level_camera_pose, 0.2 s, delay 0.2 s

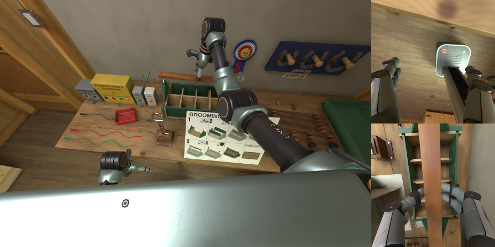R 64 469 563, -17 98 5, 11 -3 99, 26, tips 0 -22 145, 12 21 146, -12 21 147. L -266 713 115, 0 100 0, 100 0 6, 126, tips 0 75 145, 12 -74 147, -12 -74 147. Base. Camera 741, 0 87 50, 100 0 0
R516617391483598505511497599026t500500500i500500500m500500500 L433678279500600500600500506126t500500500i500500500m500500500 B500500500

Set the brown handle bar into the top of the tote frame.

R516621391485599504511498599011t500523490i500483494m500481494
